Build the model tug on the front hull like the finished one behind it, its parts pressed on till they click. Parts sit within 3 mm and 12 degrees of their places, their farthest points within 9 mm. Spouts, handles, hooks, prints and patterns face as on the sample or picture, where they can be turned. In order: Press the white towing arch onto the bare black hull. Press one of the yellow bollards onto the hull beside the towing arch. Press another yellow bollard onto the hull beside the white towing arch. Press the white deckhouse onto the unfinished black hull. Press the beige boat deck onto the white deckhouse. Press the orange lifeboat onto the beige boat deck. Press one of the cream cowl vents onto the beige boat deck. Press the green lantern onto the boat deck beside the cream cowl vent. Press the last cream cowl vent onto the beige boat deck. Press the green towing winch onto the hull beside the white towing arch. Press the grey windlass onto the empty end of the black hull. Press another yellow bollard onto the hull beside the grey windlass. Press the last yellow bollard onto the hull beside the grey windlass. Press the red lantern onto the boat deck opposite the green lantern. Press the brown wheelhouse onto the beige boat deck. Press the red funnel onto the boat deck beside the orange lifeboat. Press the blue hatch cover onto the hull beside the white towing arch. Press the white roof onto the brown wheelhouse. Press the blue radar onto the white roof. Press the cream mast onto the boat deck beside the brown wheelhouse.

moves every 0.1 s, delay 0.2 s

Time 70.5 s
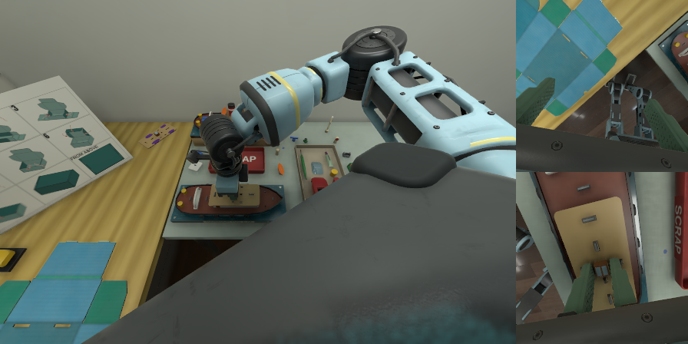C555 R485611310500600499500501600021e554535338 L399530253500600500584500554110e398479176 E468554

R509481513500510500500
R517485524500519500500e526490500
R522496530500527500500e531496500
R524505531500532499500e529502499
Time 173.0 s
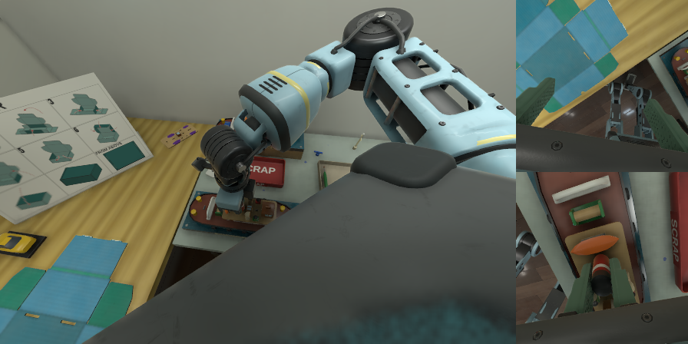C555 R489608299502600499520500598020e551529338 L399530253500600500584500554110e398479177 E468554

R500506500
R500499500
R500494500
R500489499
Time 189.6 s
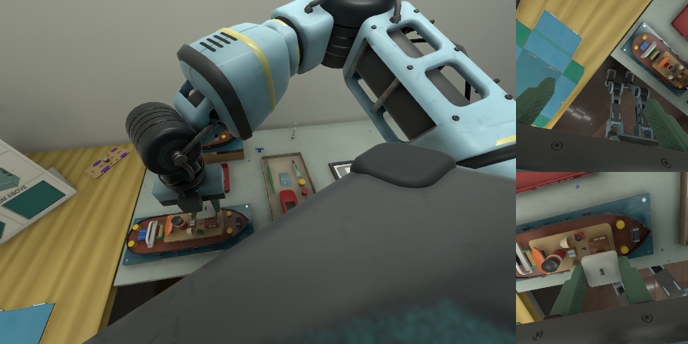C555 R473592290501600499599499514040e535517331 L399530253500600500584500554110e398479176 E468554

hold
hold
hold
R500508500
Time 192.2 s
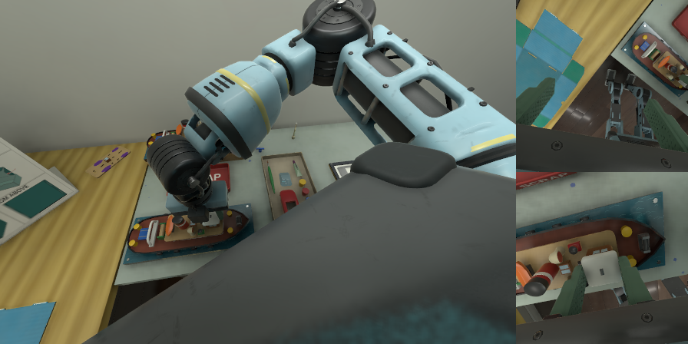C555 R472605290501600500599499513040e531524332 L399530253500600500584500554110e398479177 E468554

R500499500500500500510
R500499500500500500508
hold
hold
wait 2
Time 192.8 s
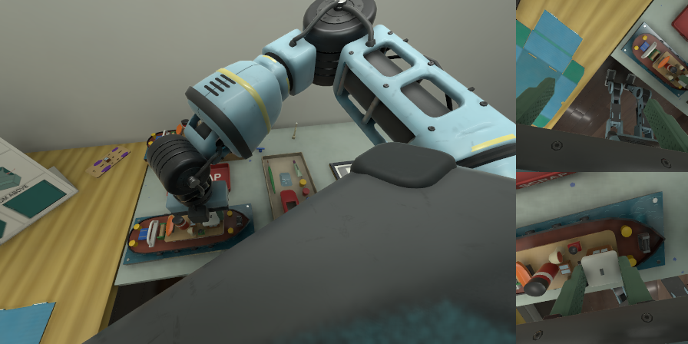C555 R473605290501600500599499513040e532524332 L399530253500600500584500554110e398479176 E468554

hold
hold
R500499500
R500490500
R501480503500499500500
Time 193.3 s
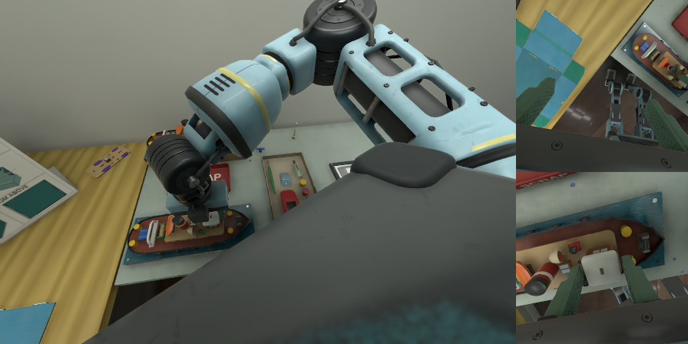C555 R473604290501600500599499513048e532524332 L399530253500600500584500554110e398479176 E468554

R506474515500495500500e518484503
R512476529500489500495e531485506
R518490543500481500500e538499510
R522506553500473499495e543512512
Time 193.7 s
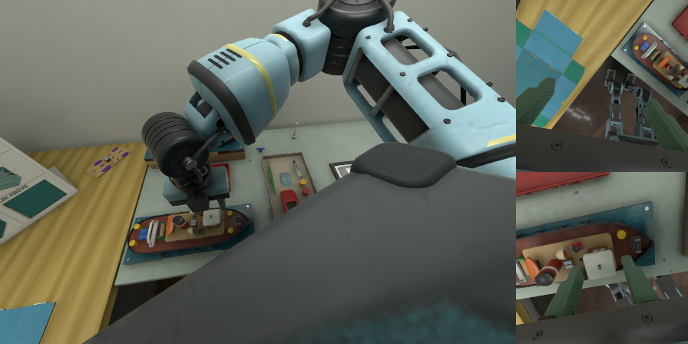C555 R475595296501600500598500521043e540518333 L399530253500600500584500554110e398479177 E468554

R523514556500469499500e541516510
R523514557500467500495e540514507
R524513556500467500500e536513504
R524514556500467500495e531513502
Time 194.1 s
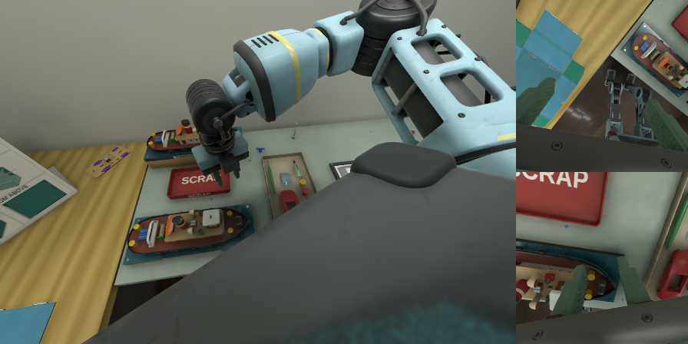C555 R486599322501600499576500565033e557524337 L399530253500600500584500554110e398479176 E468554

R523513557501467500500
R523515556500468500496
R523514555500468500500
R522513555501469500500
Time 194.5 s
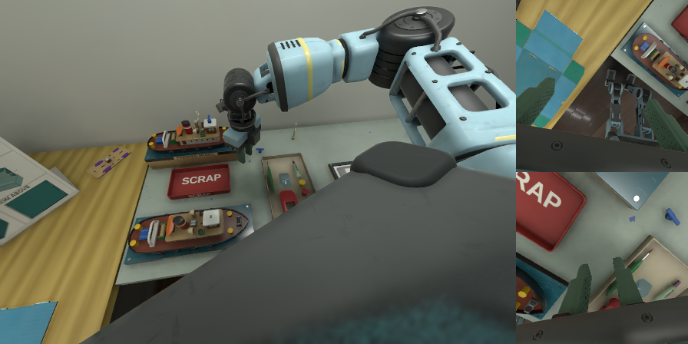C555 R495606344501600498542501591024e569531338 L399531254500600500584500554110e398479177 E468554

R520520548501475500500
R516526540500482500500
R509527523500490500500
R502524508
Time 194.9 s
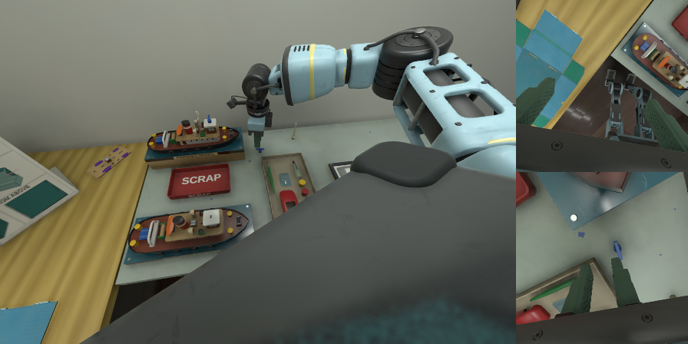C555 R505616367501600498505502600024e572537338 L399531254500600500584500554110e398479177 E468554

R499514500
hold
hold
hold
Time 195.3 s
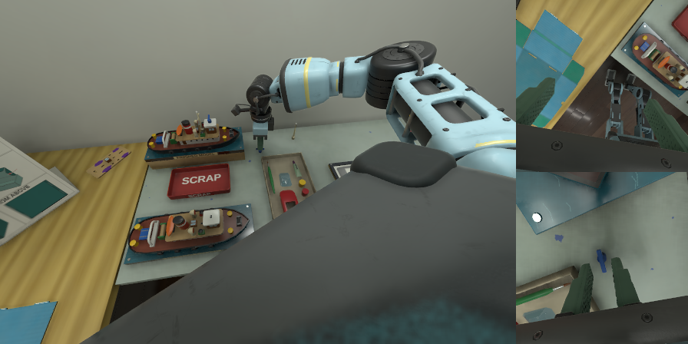C555 R505621367501600499503501600024e571541338 L399531254500600500584500554110e398479177 E468554

R500510500
R500519500
R500520499500499500500e496506501
R500514500
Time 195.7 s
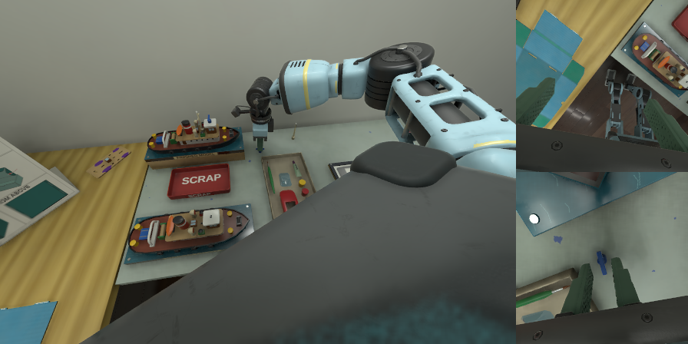C555 R505625367501600499503501600024e570543338 L399531254500600500584500554110e398479177 E468554

R500507500
hold
hold
R500500500500500500495
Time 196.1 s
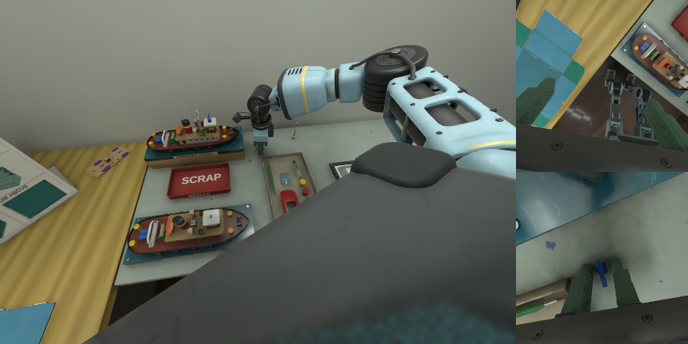C555 R505628367501600499502501600024e569542338 L399530253500600500584500554110e398479176 E468554

hold
hold
R500500500500500500495
hold
R500500500500500500496
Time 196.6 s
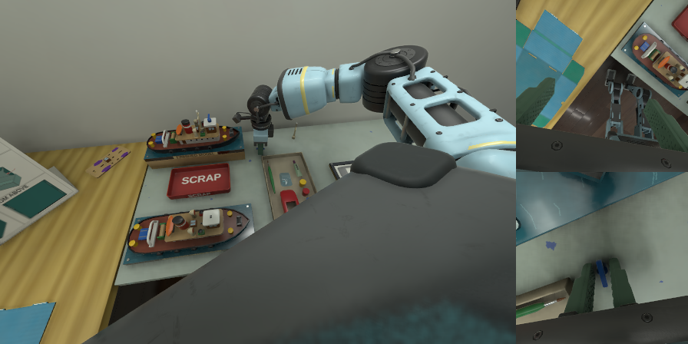C555 R505628367501600499502501600014e569542338 L399530253500600500584500554110e398479176 E468554

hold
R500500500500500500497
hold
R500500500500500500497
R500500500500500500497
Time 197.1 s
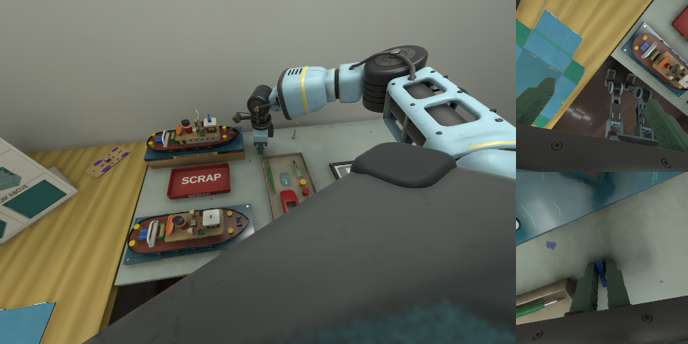C555 R505628367501600499502501600012e569542338 L399530253500600500584500554110e398479176 E468554

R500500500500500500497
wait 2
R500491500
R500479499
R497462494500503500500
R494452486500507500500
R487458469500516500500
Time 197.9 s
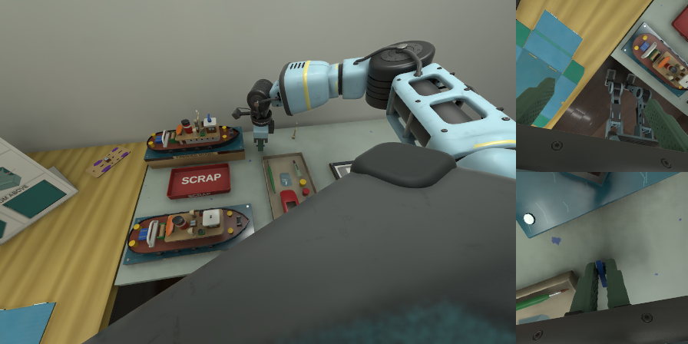C555 R505619366501600499504501600012e571538338 L399530253500600500584500554110e398479176 E468554

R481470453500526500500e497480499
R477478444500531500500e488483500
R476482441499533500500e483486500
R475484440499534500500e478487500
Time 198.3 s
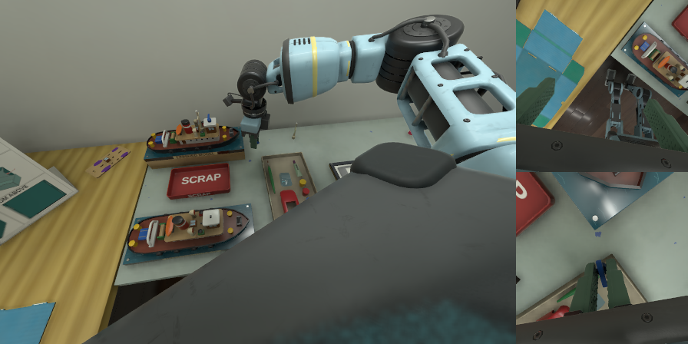C555 R497604348501600500537500593012e571529337 L399530253500600500584500554110e398479176 E468554

R475484441500534500500e474484499
R476486440499533500500e469486498
R475484441499533500500e464483496
R475485440499534500500
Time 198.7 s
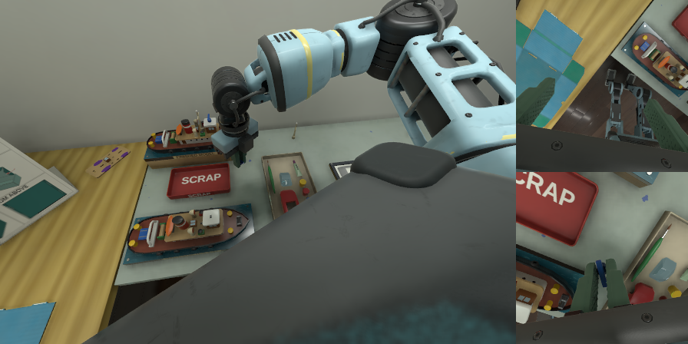C555 R486597323501600500577500564012e559524337 L399530253500600500584500554110e398479177 E468554

R476485442500533500500
R477491445500528500500
R480501452499520500500
R488514471499511500500
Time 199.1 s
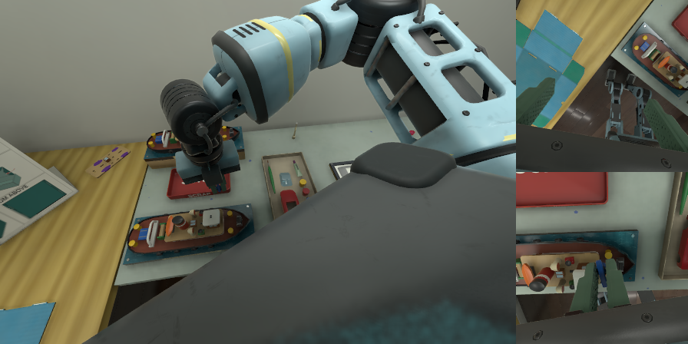C555 R476591297501600500597499523012e541516333 L399530253500600500584500554110e398479177 E468554

R496521490
R500516499
hold
hold
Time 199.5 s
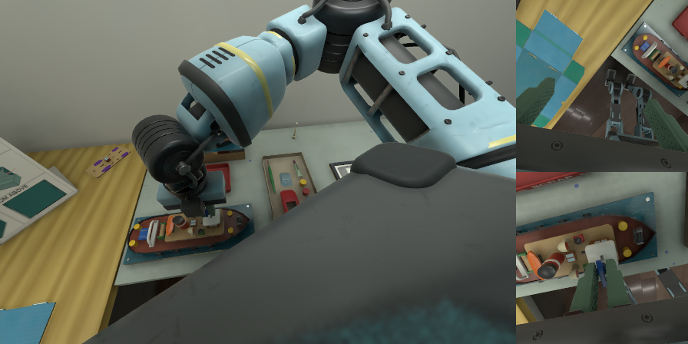C555 R473598289501600499599499513012e533519331 L399530253500600500584500554110e398479176 E468554

hold
R500506501e498500499
R500511502500501499500
R500511501
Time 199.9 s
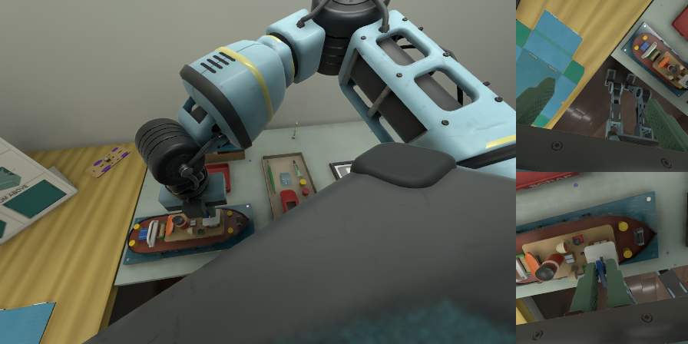C555 R473599290501600499599499513012e533519331 L399530253500600500584500554110e398479176 E468554

R500508500
R500507500
R500507500
R500508501
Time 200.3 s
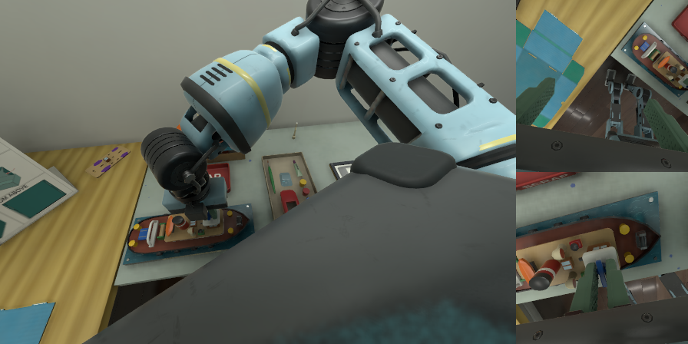C555 R473603290502600499599498512012e532521331 L399530253500600500584500554110e398479177 E468554

R500510501
R500511501
hold
hold
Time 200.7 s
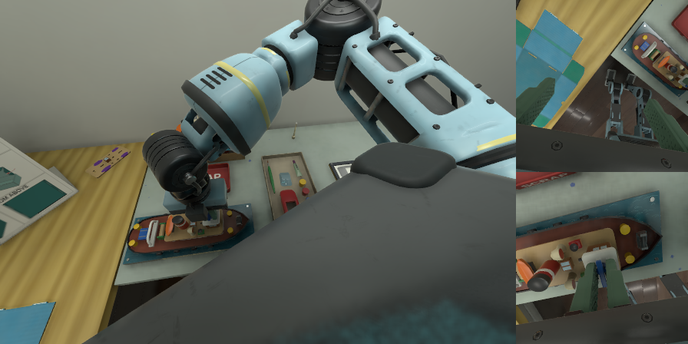C555 R472603290502600500599498512012e531522332 L399530253500600500584500554110e398479177 E468554

R500505501
R500500501
R500499501
R500499501500500500506
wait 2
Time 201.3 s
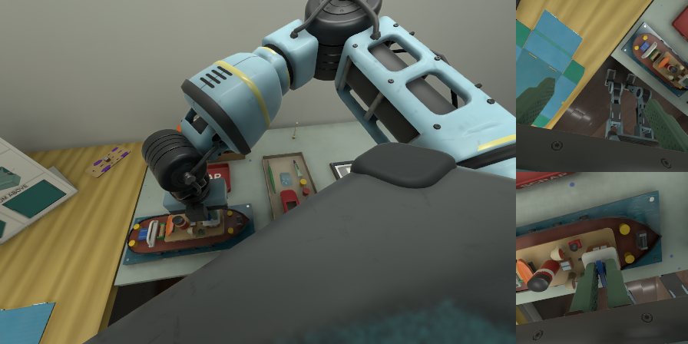C555 R473603289502600499599498512012e532522331 L399530253500600500584500554110e398479176 E468554

hold
R500498500
R500490500
R501479502500499500500
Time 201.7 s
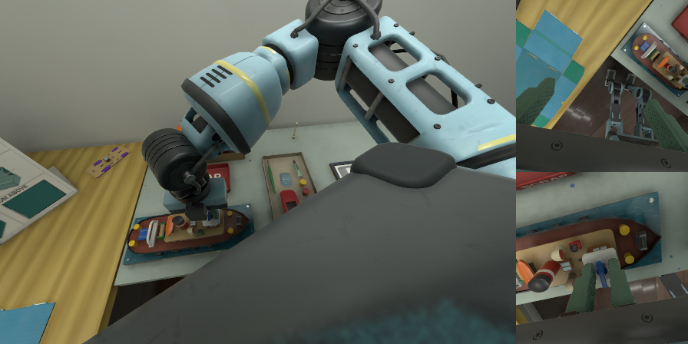C555 R473602290502600499599498512018e532521331 L399530253500600500584500554110e398479176 E468554

R506469511500496500500
R511465523500490500500
R518477535500480500500
R523492544500470500500e542503510
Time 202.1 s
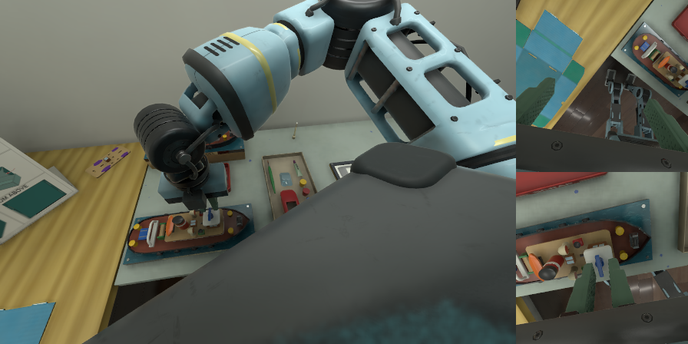C555 R476589297502600499597499524018e539516332 L399530253500600500584500554110e398479176 E468554

R525501544500465500500e542507509
R526502541500464500500
R527503537500465500500
R530503536500464500500
